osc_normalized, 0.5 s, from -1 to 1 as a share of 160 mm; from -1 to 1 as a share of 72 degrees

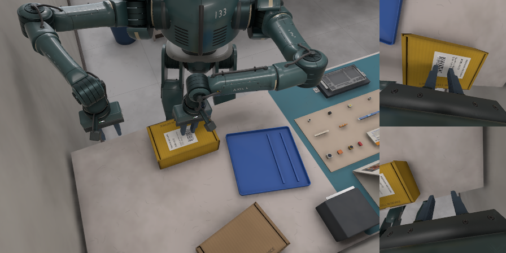R 455 -281 142, 1 0 -100, 35 -94 0, 40. L 417 -41 104, 5 -15 -99, 35 -92 16, 24. Base. Camera 864 -18 865, -52 -2 -86, -2 100 -1

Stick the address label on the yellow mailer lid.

[0.000, 0.000, 0.000, 0.000, 0.000, 0.000, 0.27, 0.010, -0.031, -0.013, 0.095, 0.032, 0.000, 0.56, 0.000, 0.000, 0.000]
